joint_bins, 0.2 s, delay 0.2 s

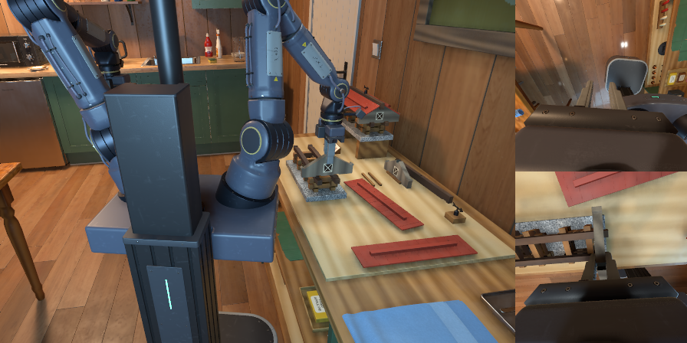R joints -50 27 -105 130 21 42 9, 245 -385 159, 0 0 -100, -97 -26 0, 16. L joints 20 -7 9 114 -20 71 -5, 316 327 283, 0 0 -100, 0 -100 0, 29. Torso joints 539. Base. Camera -772 -266 610, 89 10 -44, 10 -99 -1

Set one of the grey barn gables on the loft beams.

129 128 129 128 128 127 128 0 128 128 128 128 128 128 128 67 128 128 128 128
